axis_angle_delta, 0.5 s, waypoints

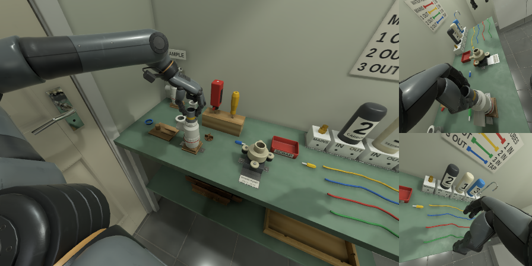R 480 -267 233, 0 0 -100, 87 -49 0, 74, tips 17 1 123, 28 92 125, 6 92 124, -13 40 67. L 505 289 182, -2 -1 -100, -55 84 0, 24, tips 16 -26 123, 25 -67 125, 6 -65 125, -14 -43 56. Base. Camera 124 41 483, 65 36 -66, 49 -87 0

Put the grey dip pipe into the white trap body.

right position: 0.0 0.0 0.0; gripper: 7.4; thumb: 0.0 0.0 0.0; index: 0.0 0.0 0.0; middle: 0.0 -0.1 0.0; ring: 0.0 0.0 -0.1
left position: 0.0 0.0 0.0; gripper: 3.5; thumb: 0.0 0.7 0.0; index: 0.1 -0.7 0.0; middle: 0.0 -0.8 0.0; ring: 0.0 0.1 0.2
base: -0.1 0.0 0.0
